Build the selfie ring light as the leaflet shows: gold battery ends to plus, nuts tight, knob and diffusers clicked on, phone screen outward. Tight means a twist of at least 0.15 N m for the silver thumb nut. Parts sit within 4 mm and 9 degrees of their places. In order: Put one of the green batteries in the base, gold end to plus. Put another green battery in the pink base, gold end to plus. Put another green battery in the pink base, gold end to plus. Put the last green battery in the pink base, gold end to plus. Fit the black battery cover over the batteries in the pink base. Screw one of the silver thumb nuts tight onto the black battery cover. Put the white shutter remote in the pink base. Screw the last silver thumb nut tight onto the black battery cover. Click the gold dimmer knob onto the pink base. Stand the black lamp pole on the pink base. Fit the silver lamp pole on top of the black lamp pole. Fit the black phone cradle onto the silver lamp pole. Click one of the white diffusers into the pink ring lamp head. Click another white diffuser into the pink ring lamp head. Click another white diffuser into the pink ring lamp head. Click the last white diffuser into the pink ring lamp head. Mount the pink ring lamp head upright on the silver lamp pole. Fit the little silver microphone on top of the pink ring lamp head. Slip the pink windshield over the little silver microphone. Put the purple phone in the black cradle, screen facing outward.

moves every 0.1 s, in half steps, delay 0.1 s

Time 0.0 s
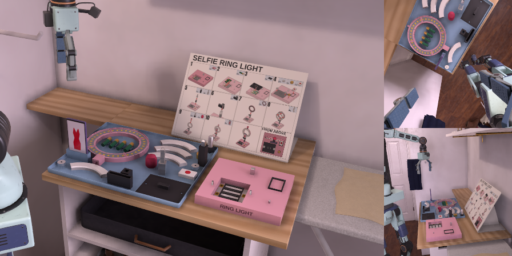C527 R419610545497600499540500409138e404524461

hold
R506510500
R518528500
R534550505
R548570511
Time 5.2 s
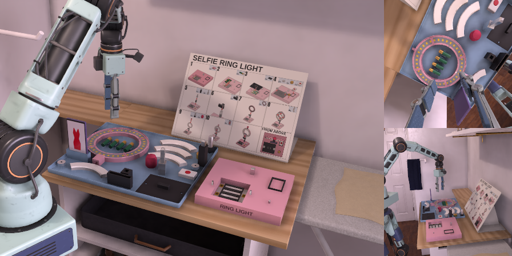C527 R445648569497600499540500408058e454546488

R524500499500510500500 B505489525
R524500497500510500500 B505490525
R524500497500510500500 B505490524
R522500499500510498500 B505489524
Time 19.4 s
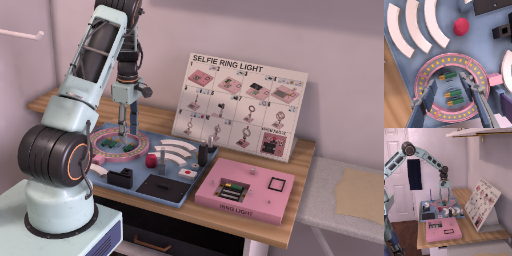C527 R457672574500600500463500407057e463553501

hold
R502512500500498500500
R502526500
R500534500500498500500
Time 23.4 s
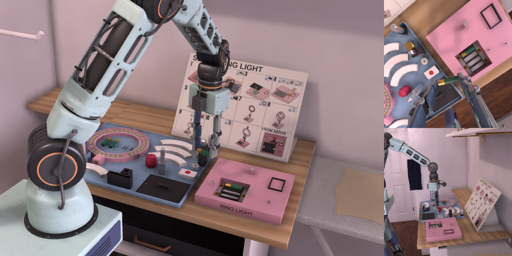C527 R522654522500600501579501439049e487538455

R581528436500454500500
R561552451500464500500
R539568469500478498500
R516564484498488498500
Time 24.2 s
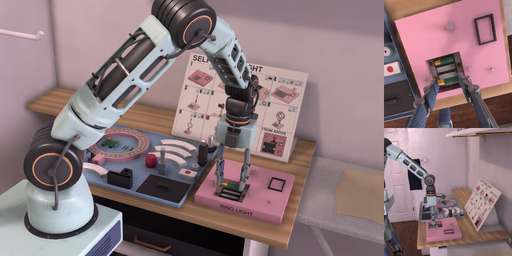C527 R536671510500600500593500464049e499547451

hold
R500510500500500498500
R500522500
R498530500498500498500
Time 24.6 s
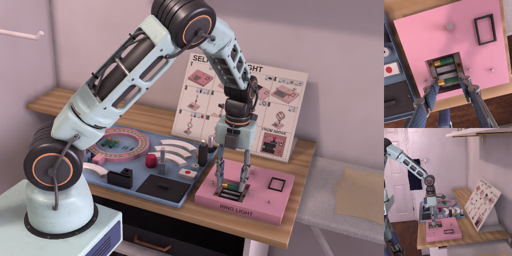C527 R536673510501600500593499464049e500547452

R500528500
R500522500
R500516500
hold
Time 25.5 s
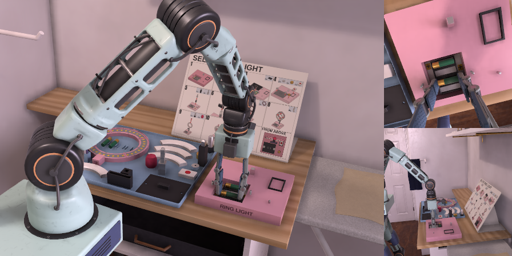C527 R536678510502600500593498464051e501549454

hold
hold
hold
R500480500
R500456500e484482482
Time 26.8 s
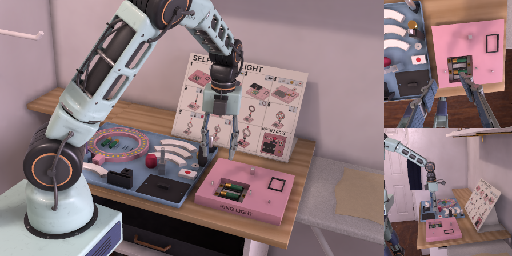C527 R522651521501600500599499488057e487538453

R410502566500456500500
R410500568500456502500
R412500568500456502500
R410500568500456502500
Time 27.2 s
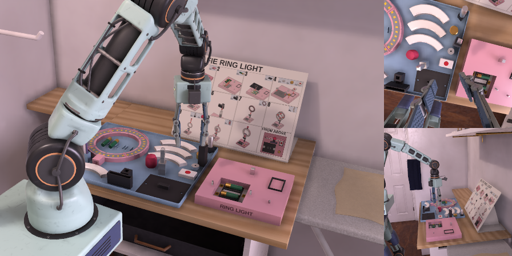C527 R502651536501600500598499521057e487540461

R408502566500458502500
R410500566502458502500
R410500566502456500500e501526554
R412500568500456500500
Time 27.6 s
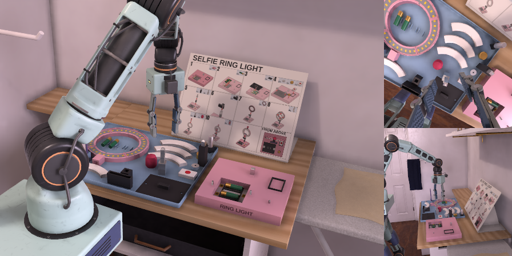C527 R483652550500600500586500551057e486544472

R410500568500456502500
R410500568500456502500
R412502566502458500500
R412508566502458500500
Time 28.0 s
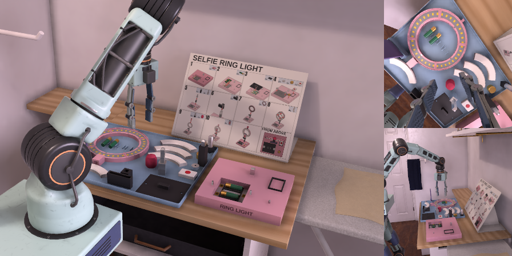C527 R463652565500600499564501577057e483552487

R417526562502460502500e480548570
R427548554500464502500e482556568
R451570537500476500500e487552556
R472578521502486500500
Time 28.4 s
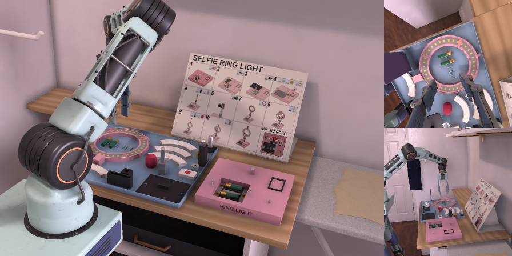C527 R446659577500600499540501592057e478563502

R490566508
R500544502
R500522500
hold
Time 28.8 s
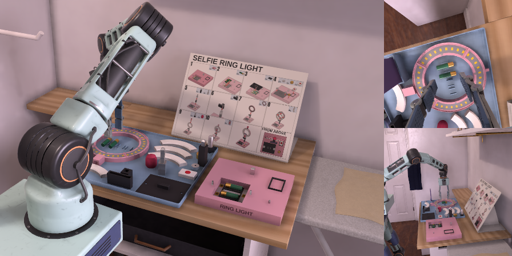C527 R444672579500600499536501593057e478568506

hold
R502500500
hold
hold
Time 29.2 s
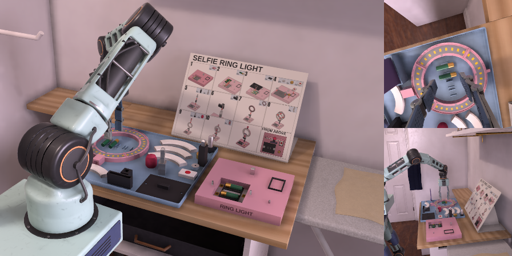C527 R444672579500600500536500593057e478568505

R500512500
R500526500500498500500
R498534498
R498534498
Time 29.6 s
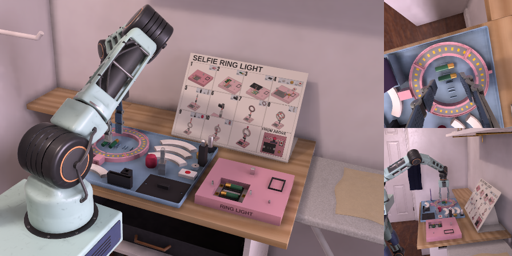C527 R444676579500600499536501593057e478570507

R500526500
R502518500
R500510500
hold
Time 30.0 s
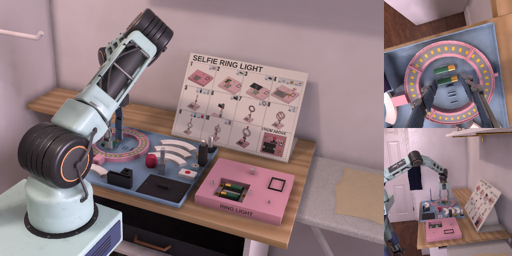C527 R444681579500600500536500593057e479571508

hold
R500498500500500500460
R500498500500500500460
R500500500500500500460
R500500500500500500460
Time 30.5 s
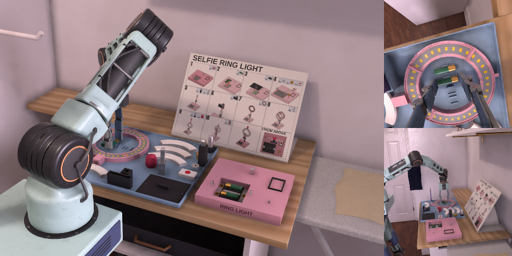C527 R444681579500600500536500593050e478571508

R500500500500500500490
R500500500500500500490
R500500500500500500490
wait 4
R500488500
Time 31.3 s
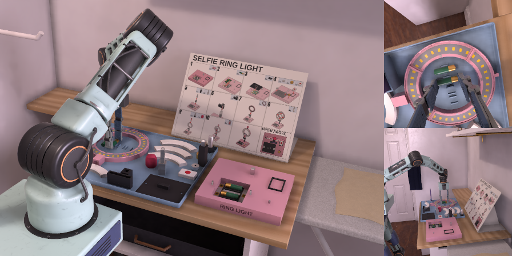C527 R444681579500600500536500593049e478571508

R500474500
R500456500
R502442500e504478482
R504420498500502500500
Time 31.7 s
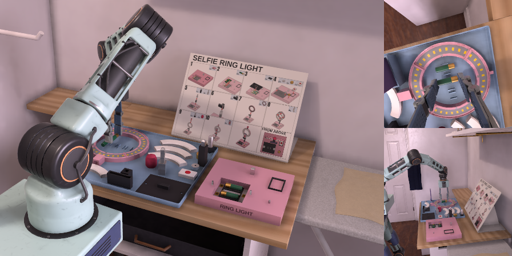C527 R444672579500600500536500593049e479567505

R514406492500506500500
R539422473498520500500
R569448454498532500500
R587474442500540502500e536458431
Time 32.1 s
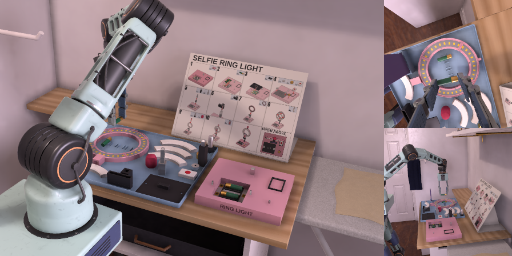C527 R452656573500600500548500588049e481557495

R591492438500544502500e536466433
R591500436498544500500e527468437
R595502436498546500500e521470438
R591500438498544500500e515474440
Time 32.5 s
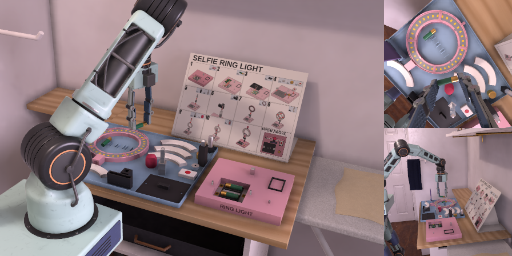C527 R472655560499600501574500567049e487549480

R593500436498544500500e513476442
R595500436498546500500e511478444
R593500436500546500500e509480448
R591500438498544498500e505484452
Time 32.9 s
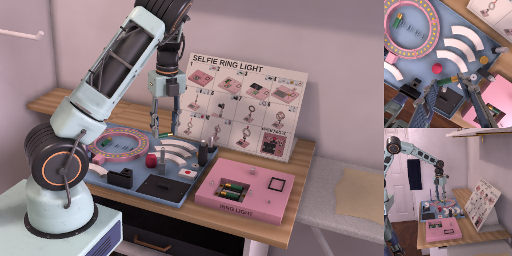C527 R493654546499600501593501538049e490544467

R593500436498544498500
R593498438498544500500
R593500438500544500500
R595500436500544498500
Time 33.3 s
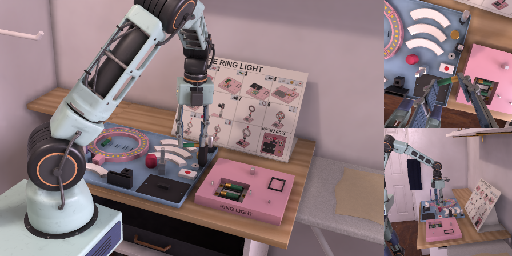C527 R513654532499600500600501505049e491542458

R593502438500544498500
R589512440498544500500e523510473
R585528442498540500500
R565552455500530500500
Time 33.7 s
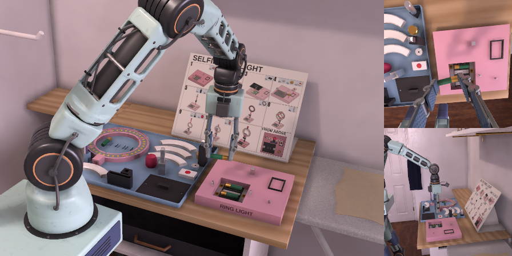C527 R533657519499600500596501473049e495544452

R541568471500520498500
R520562486500510498500
R506546496500504498500
R500522500
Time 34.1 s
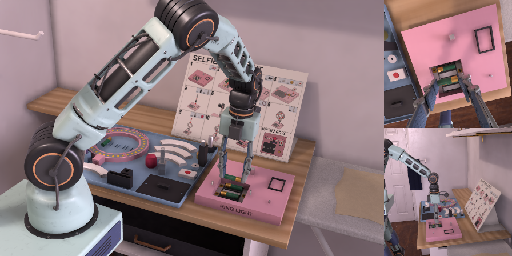C527 R539670515499600500593501464049e501549454

hold
hold
hold
R500512500
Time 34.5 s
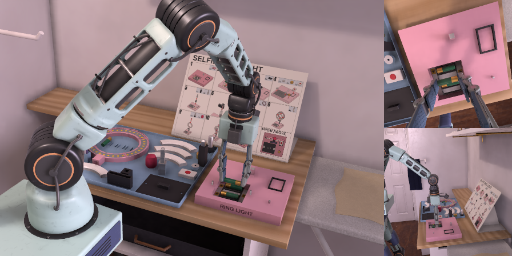C527 R538671515500600500593500464049e501549454

R500524500500500498500
R500530500
R500528500
R500524500
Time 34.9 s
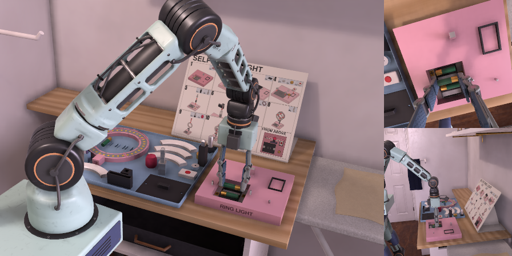C527 R539676515501600500593499464049e503551456

R500516500
hold
R500502500
hold
hold
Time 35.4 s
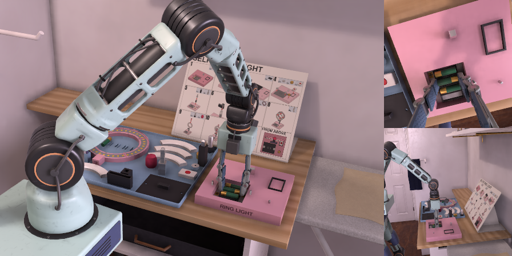C527 R539679515501600500593499464049e503552457

R500500500500500500510
R500500500500500500508
hold
hold
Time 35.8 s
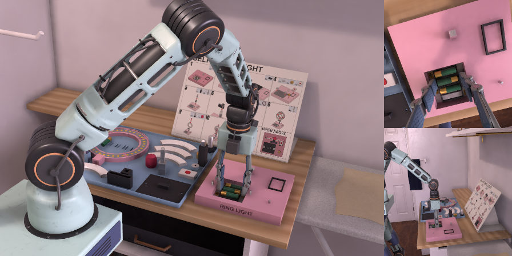C527 R539679515501600500593499464057e504552457

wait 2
R498480500
R498458500
R500432500e476472479
R498416502e471468477
